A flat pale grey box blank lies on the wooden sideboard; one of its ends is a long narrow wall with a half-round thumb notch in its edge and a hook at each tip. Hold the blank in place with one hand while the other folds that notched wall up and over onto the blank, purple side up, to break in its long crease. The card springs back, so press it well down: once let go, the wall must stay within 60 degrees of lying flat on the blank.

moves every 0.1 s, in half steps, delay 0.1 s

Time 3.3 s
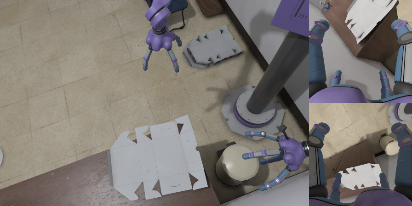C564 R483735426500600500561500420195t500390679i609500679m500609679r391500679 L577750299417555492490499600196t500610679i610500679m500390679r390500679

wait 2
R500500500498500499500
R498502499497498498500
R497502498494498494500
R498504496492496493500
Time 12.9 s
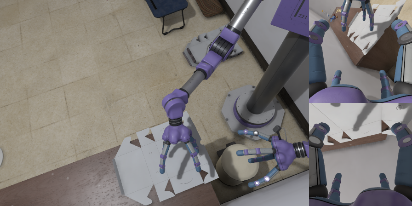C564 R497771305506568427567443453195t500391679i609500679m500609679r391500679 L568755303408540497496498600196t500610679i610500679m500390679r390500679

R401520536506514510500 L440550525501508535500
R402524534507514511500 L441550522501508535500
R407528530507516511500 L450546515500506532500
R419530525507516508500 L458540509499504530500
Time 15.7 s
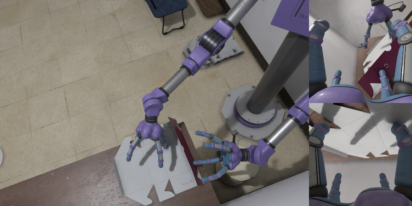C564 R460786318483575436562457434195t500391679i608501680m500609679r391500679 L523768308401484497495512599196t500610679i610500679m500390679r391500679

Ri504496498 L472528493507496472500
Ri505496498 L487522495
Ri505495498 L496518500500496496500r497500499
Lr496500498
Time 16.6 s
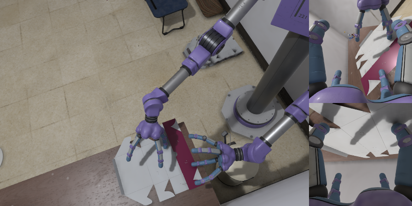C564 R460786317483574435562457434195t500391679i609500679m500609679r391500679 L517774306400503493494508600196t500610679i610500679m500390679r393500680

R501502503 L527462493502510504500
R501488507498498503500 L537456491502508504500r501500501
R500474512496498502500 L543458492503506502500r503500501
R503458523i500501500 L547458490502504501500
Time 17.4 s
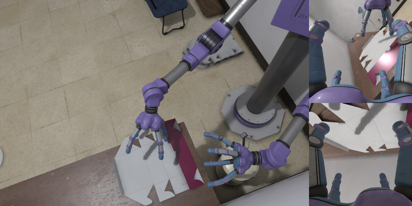C564 R461774326483572433563455436195t500390679i612499678m500609679r391500679 L533760303400501502502504600196t500610679i610500679m500390679r390500678

R510452552497498498500 L548468488
R507466536 L533476494
R502482517 L516486496
R500494504499498497500
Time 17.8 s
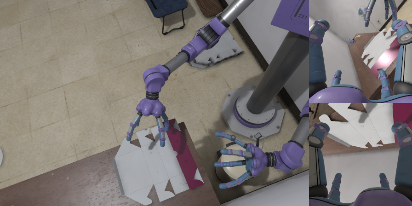C564 R464764336484571431563454438195t500390679i610500679m500609679r391500679 L544753301400501503503504600196t500610679i610500679m500390679r390500679

L498500499
R500500500
hold
hold
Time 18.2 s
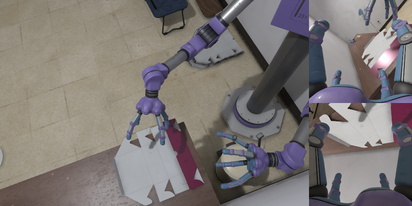C564 R464763337485571431563453438195t500390679i610500679m500609679r391500679 L544752300400501504504504600196t500610679i610500679m500390679r390500678

hold
hold
hold
hold
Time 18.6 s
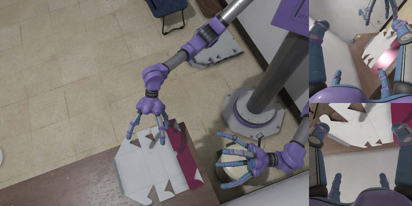C564 R464763337485571431563453438195t500390679i610500679m500609679r391500679 L544752300400501504504504600196t500610679i610500679m500390679r390500678

hold
hold
hold
hold
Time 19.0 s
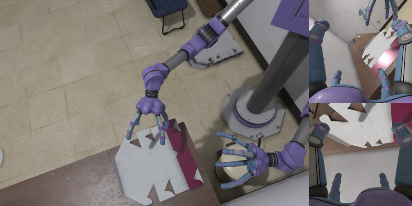C564 R464763337485571431563453438195t500390679i610500679m500609679r391500679 L544752300400501504504504600196t500610679i610500679m500390679r390500678

done
